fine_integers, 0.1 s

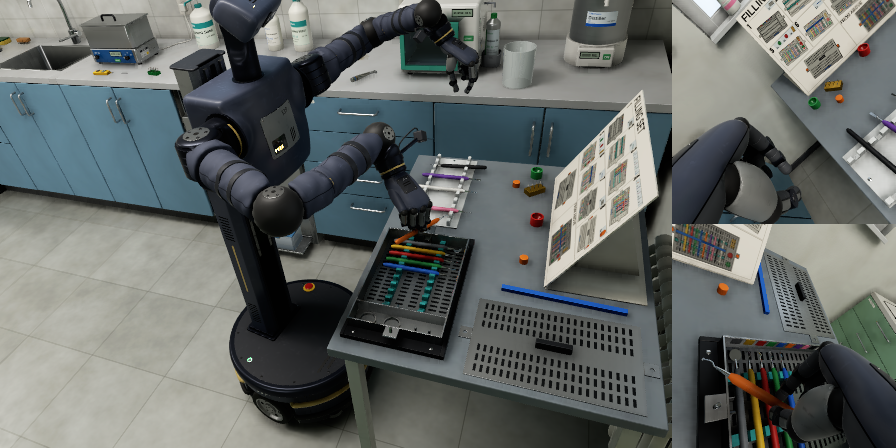R 529 -77 963, 1 -1 -100, 89 -45 1, 0, tips 15 37 124, 16 58 126, 6 45 66, -10 42 58, -22 41 53. L 458 400 1083, 0 1 -100, -100 0 0, 6, tips 15 -32 124, 15 -62 125, 7 -43 74, -10 -41 66, -22 -39 59. Base. Camera 913 -904 1707, -47 63 -61, 85 51 -13
52949,-7731,96261,26711,16350,54,0,1483,3668,12439,1576,5756,12595,646,4479,6559,-1027,4213,5835,-2165,4062,5314,45795,40033,108305,-22190,22205,105,607,1530,-3158,12428,1539,-6184,12541,655,-4347,7397,-988,-4066,6622,-2158,-3850,5911,0,0,0

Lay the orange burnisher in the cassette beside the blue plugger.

53121,-9013,96148,27909,14203,39,0,1540,4389,12231,1678,4991,12362,643,4482,6552,-1059,4162,5798,-2126,4058,5309,45760,40033,108278,-22192,22207,107,616,1515,-3110,12410,1529,-6171,12539,649,-4357,7344,-989,-4067,6633,-2134,-3852,5916,2,2,0
